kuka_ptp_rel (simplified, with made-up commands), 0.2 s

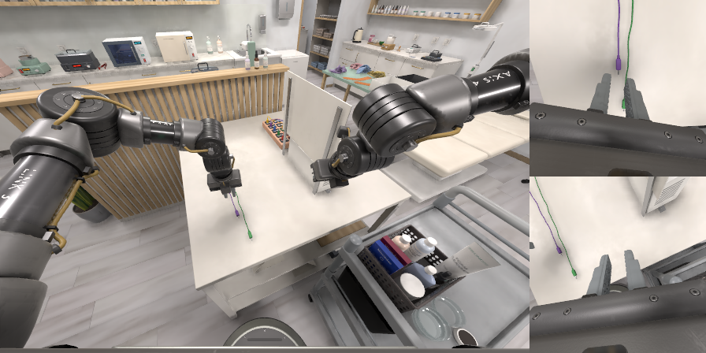R joints 119 27 -110 134 -71 -17 7, 506 -171 310, 53 7 -85, 14 -99 0, 21. L joints 99 16 -117 94 -63 -1 -2, 573 137 151, 16 -2 -99, 18 -98 5, 21. Torso joints 852. Base. Head 0 45. Camera 132 0 690, 71 0 -71, 0 -100 0

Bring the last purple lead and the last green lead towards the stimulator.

R: PTP_REL {A1 -0.01, A2 0.15, A3 -0.01, A4 0.06, A5 0.03, A6 -0.04, A7 -0.09}
L: PTP_REL {A1 -3.94, A2 -3.32, A3 -0.33, A4 -11.38, A5 -0.64, A6 7.68, A7 -1.68}
